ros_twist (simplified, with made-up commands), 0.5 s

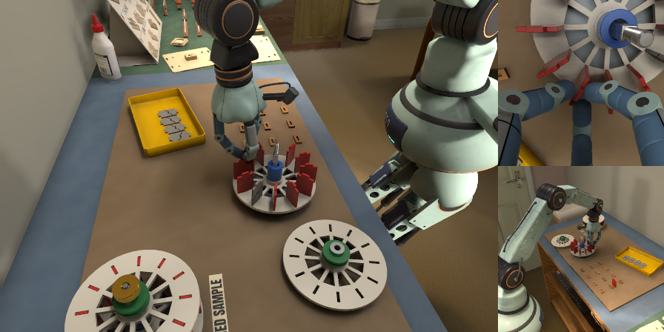R 472 305 89, -10 -1 -100, 53 85 -6, 9, tips 0 -15 147, 9 6 146, -9 6 146. Base. Camera 444 801 487, 3 -75 -66, -100 -4 0

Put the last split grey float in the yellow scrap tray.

twist: {linear: {x: 0.000, y: 0.000, z: 0.024}, angular: {x: 0.00, y: 0.00, z: 0.00}}
gripper: {position: 0.015}
thumb: {thumb_x: 0.000, thumb_y: 0.003, thumb_z: 0.000}
index: {index_x: 0.004, index_y: -0.001, index_z: 0.002}
middle: {middle_x: 0.000, middle_y: 0.000, middle_z: 0.000}
cmd_vel: {linear: {x: 0.000, y: 0.000}, angular: {z: 0.000}}
